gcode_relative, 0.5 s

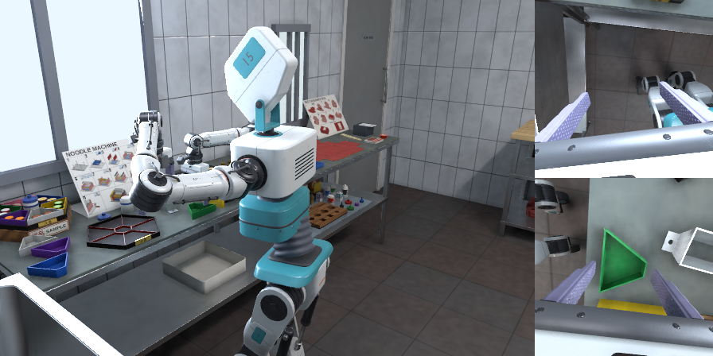R 480 -138 924, 0 0 -100, 97 -24 0, 102. L 299 320 1106, 0 0 -100, 0 -100 0, 128. Base. Camera -579 1324 1626, 42 -85 -32, -90 -44 0

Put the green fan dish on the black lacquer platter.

T1 G91 G1 X0.0 Y0.5 Z-12.8
T2 G91 G1 X0.2 Y0.6 Z-0.1
